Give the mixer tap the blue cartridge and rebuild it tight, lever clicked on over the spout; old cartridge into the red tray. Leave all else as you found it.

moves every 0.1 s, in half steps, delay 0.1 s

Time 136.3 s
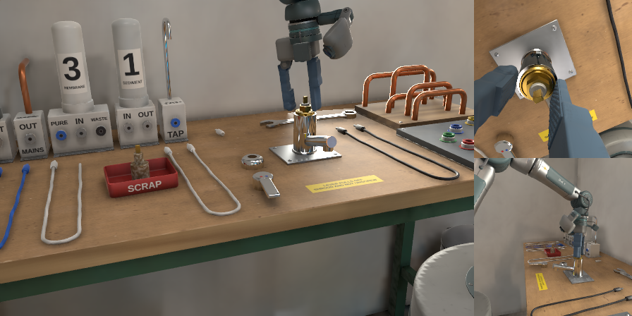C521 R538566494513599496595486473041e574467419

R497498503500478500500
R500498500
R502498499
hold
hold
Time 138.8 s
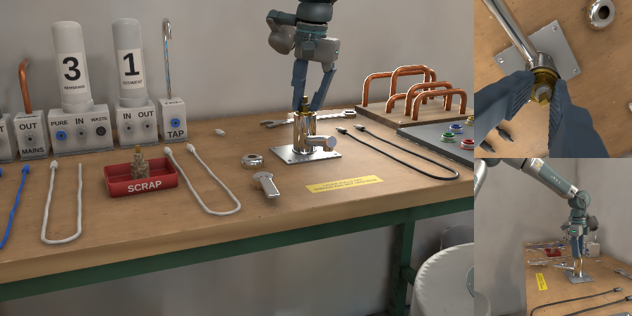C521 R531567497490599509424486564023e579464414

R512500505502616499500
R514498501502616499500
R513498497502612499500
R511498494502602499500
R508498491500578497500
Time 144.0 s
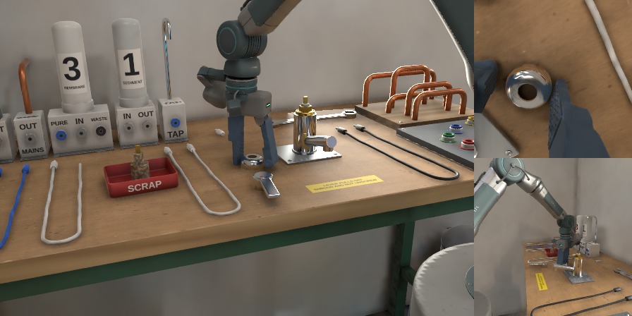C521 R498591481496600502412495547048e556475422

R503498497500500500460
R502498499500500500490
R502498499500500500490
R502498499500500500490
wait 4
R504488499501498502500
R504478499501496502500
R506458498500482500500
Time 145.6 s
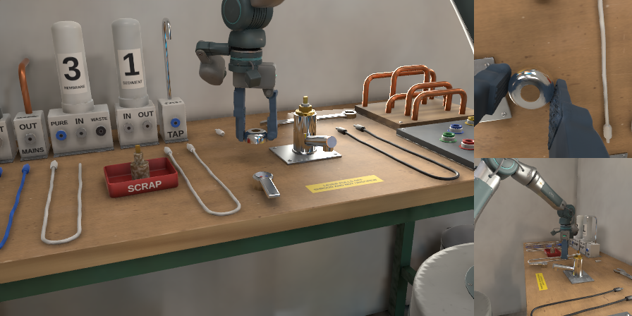C521 R501573480495600500400495494048e565468415

R542426494497388500500
R544434497498388501500
R550450501498390501500
R551468502499390498500
R553484508499388498500
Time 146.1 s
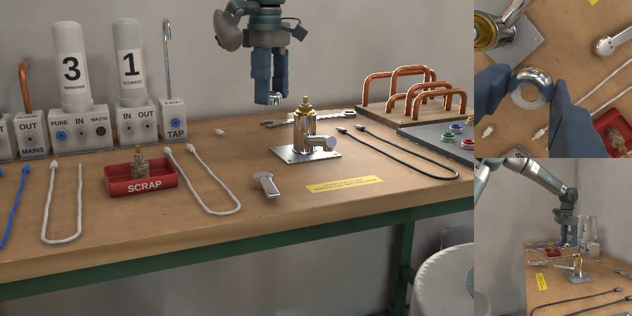C521 R513557480497600495454495411048e572464411

R554494512499388498500
R555498517498388501500
R555498520498388501500
R553496526500390500500
R548496530500390500500
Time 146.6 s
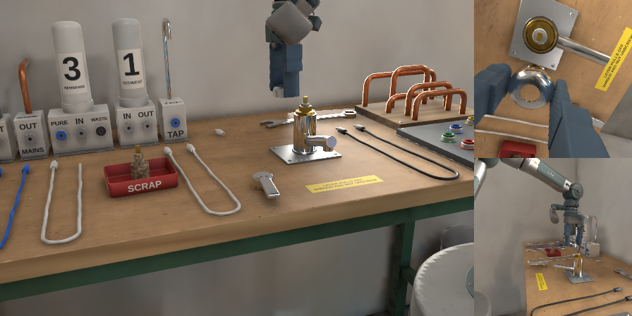C521 R527556485503600495554494416048e576464412

R545498533500388500500
R542498535500390500500
R534496535501400502500
R527498530501414502500
R519498520502438499500
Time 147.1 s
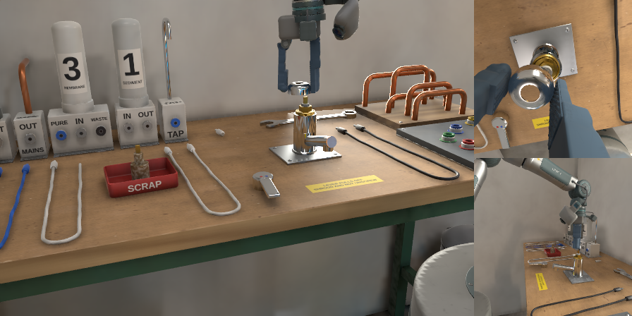C521 R537556494505600500600495498048e578464414

R512498511502462499500
R505496503500482500500
hold
hold
hold
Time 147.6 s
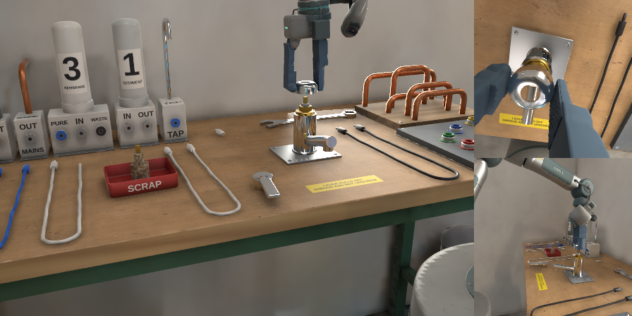C521 R539556497505600501597495523048e579464415

R500502497
R502508499
R503516497
R503524497
R502528496
R502530499
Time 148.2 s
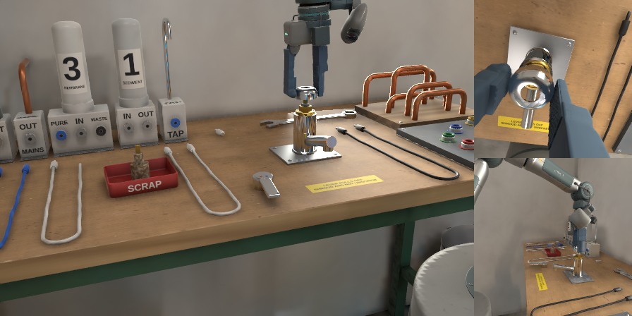C521 R539561497505600501597495523048e578465416

R502526499
R502520499
R502512499
R502506499
R500502497
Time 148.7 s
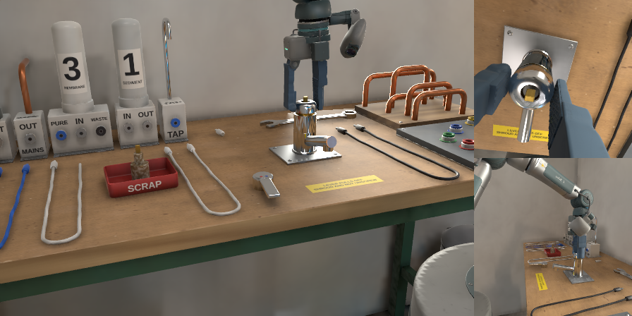C521 R540567497505600501597494523048e577466418

hold
hold
R501502494500514500500
R500502490500534500500
R499502486500564500500
R496502480502588499500
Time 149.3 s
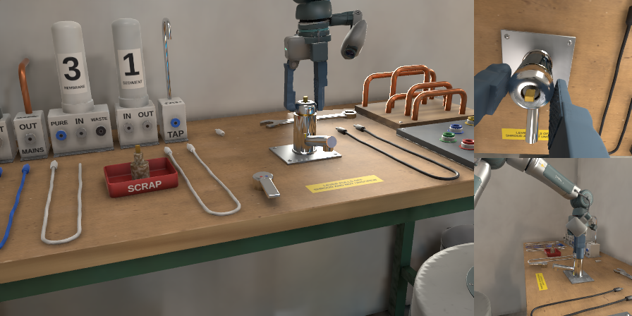C521 R540567495505600500600495498048e577465417

R492502478502604499500
R488502479502610499500
R482502481500612500500
R479502484500614500500
R475502489500614500500
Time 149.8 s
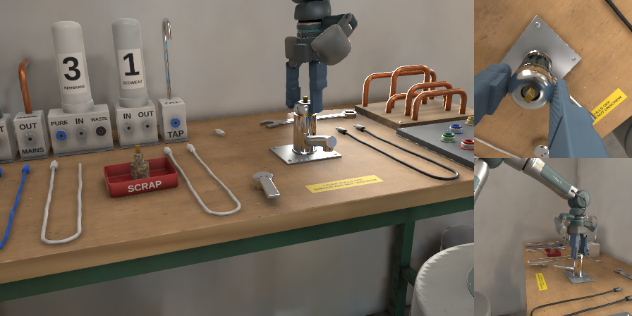C521 R537567490503600496551495414048e577465416

R474502493500612500500
R473502499500612500500
R473502504501612502500
R475502510501612502500
R477502513503612500500
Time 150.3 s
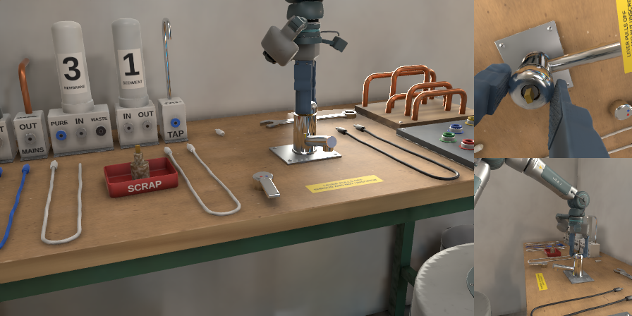C521 R531567490499600494451495413048e576466417

R481502518503612500500
R484502521503610500500
R489502525504612499500
R495502525504612499500
R500502526504612499500
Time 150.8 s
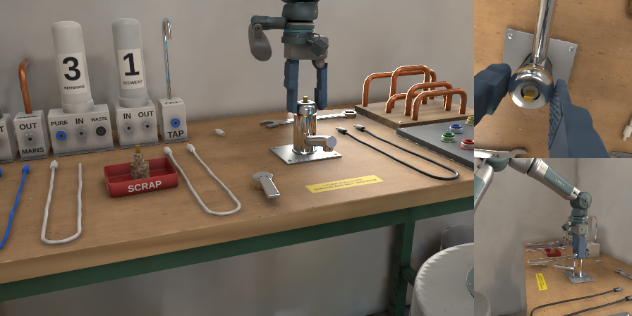C521 R528567495495600498400495499048e575467419

R505502525504612499500
R511502522503612497500
R514502520503612497500
R518500516502612496500
R520500512502612496500
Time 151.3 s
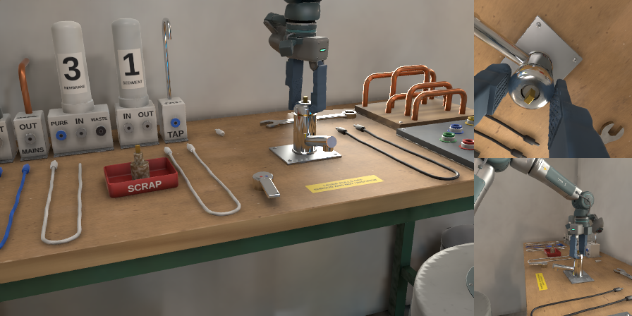C521 R530567500497600504449495586048e575467420

R524500507500614497500
R523500502502614499500
R522500498500608497500
R521500493500600497500
R515500493502578499500
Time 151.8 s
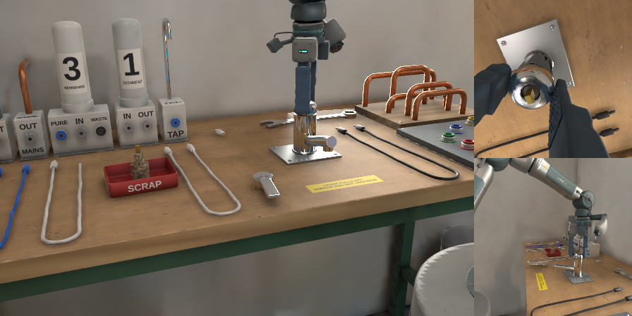C521 R536567501502600504544495590048e576467419

R508500494502550499514
R503500497502524499500
hold
hold
R500498497500502500500
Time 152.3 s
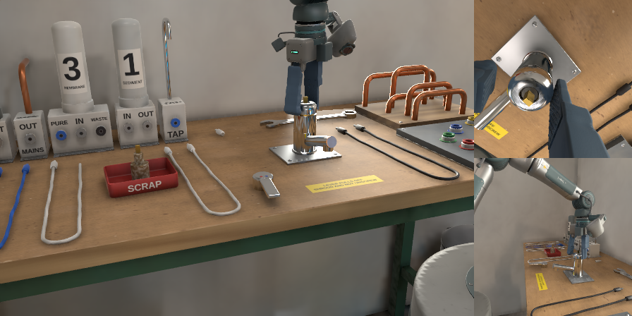C521 R537568500503600504563495577062e576466419

hold
R502496496500500500500
hold
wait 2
R501496502500492500500
R501494504500480500500
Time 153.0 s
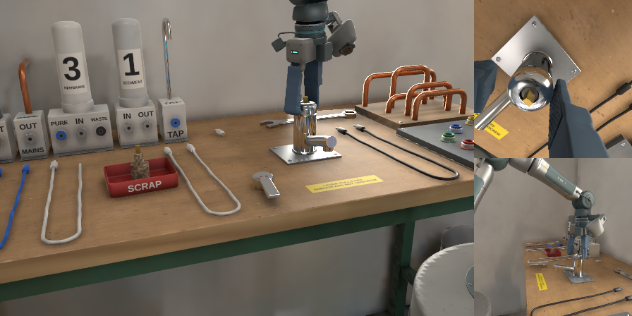C521 R537567500503600504562495578062e576466419

R495492509500454500500
R489494512498428501500
R481496508498408501500
R477498503498398501500
R473498496501394502500
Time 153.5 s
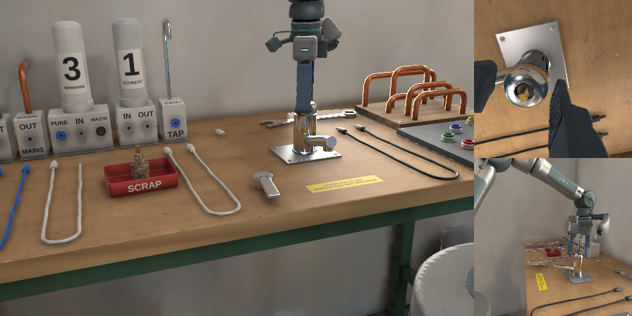C521 R533567503500600504498496600062e575468421

R475498492500392503500
R477496485500392503500
R480498482498392501500
R484496477498392501500
R488498473500392503500
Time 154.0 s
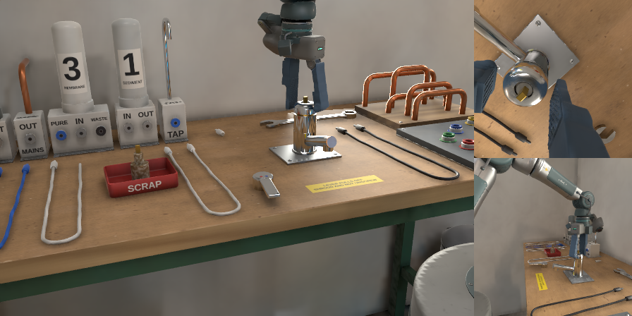C521 R527567499496600502414496552062e574468420

R494498471500392503500
R500498472498392501500
R504496473498392501500
R511496473498392501500
R517496473498392501500
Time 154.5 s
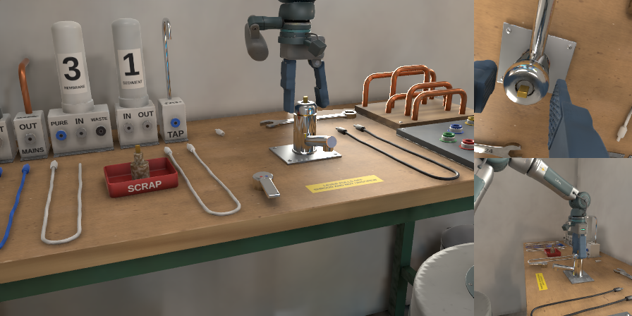C521 R527567492496600498411495455062e575466417

R519498476498392501500
R523498481498392501500
R525498487498392501500
R528496493498392501500
R529498497498394501500
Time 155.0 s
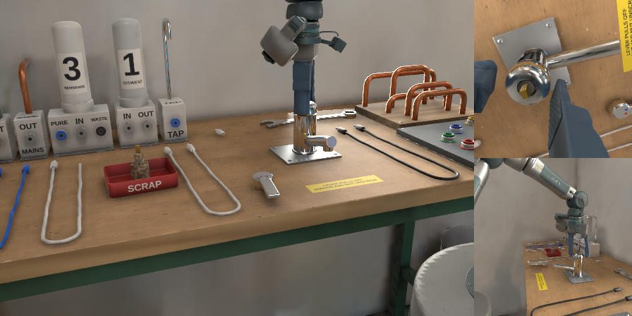C521 R532567488500600495492495400062e577465415

R528498503500398500500
R525500508500406500500
R516500507499428498500
R508500506499454498460
R503498503500478500460
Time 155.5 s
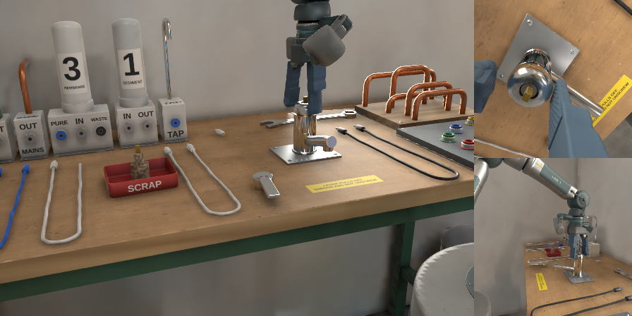C521 R537567490504600496561494421062e577465415

R503498500500494500460
R502498499500500500460
R502498499500502500490
R502498499500502500490
R503498497500500500490
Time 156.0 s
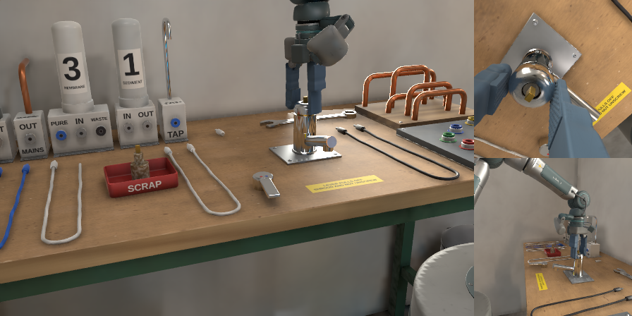C521 R537567490504600496563495423047e577465416

hold
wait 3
R500498497500516500500
R496498495500538500500
R488498495502568499500
R482498494502592499500
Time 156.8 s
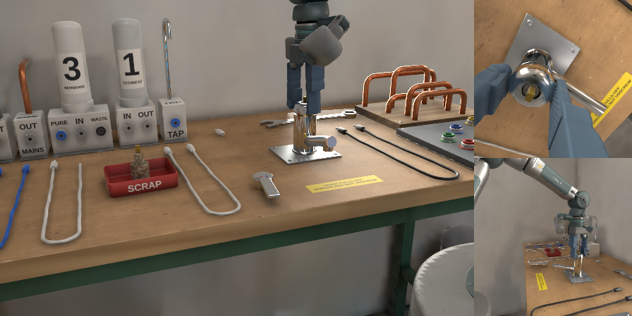C521 R536567489503600495540494408047e577465416

R479498497502608499500
R477498501503612500500
R478498505503614500500
R479498509504614502500
R483498514504614499500
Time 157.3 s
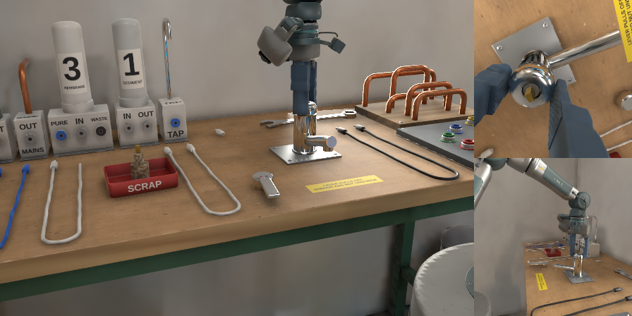C521 R530567490497600494441494419047e575466417

R487498516503614497500
R491498518503616497500
R495498519505616496500
R500498518502614496500
R504498520502614496500
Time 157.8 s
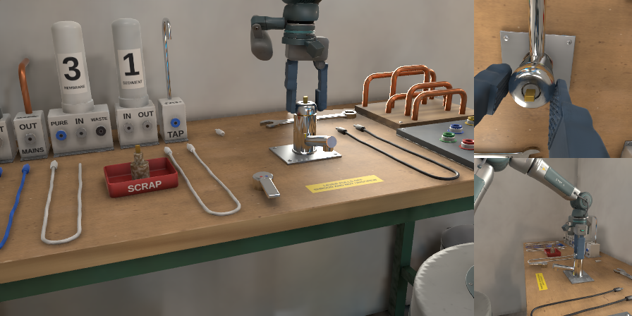C521 R528567496494600500401494513047e575467419

R508496519502616496500
R511496517502616496500
R516496513500616497500
R518496509500614497500
R519496505500614497500
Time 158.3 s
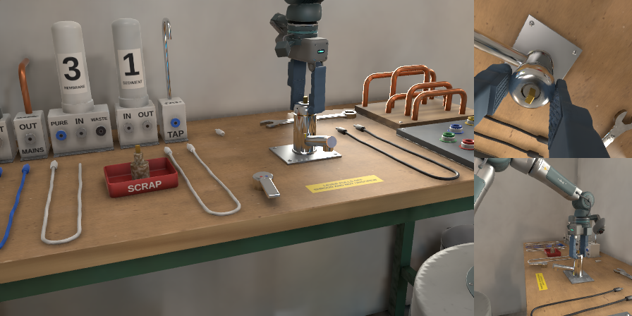C521 R532568501498600505464495593047e575467420

R520496499500616497500
R519496495502612499500
R516496492502604499500
R512496493502580499500
R506496495502552499515
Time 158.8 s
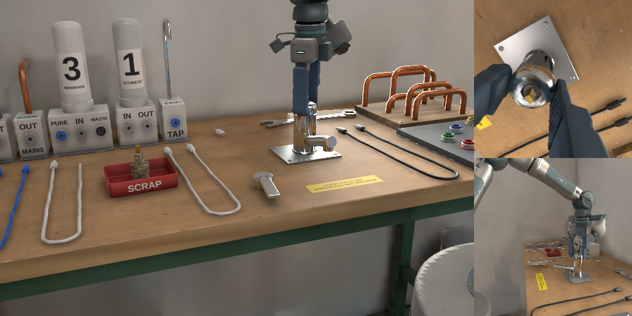C521 R537568500502600504555496583047e576466419

R500496497502526499500
hold
hold
hold
hold
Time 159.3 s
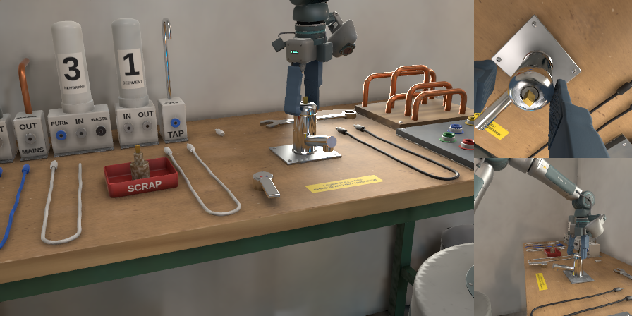C521 R537568500503600504564495576062e576466419

R500494500500490500500
R501494504500478500500
R496494508500454500500
R488496510498428501500
R481496508498408501500
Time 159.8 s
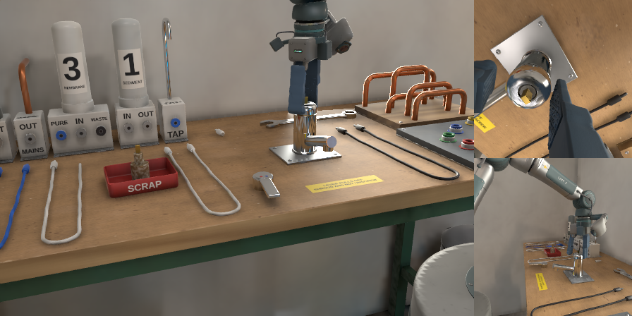C521 R536567502502600504536495593062e576467420

R477498503500396500500
R473498496501392502500
R474498490500392503500
R479496487498392501500
R480498482498392501500
